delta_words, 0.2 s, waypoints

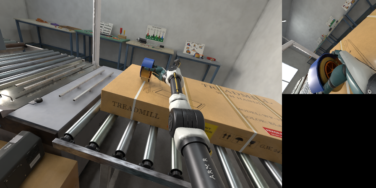R 95 230 799, -93 3 37, 37 9 92, 96, tips 19 -19 119, 24 114 118, 6 117 118, -12 122 112, -28 112 97. Base. Head -42 16. Camera 383, 9 47 88, 98 -19 0

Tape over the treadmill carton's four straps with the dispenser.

R left 1 down 5 near 1 tipnear 2t502529507i498481506m499489502r499492504l500500500 B472536500 E500500
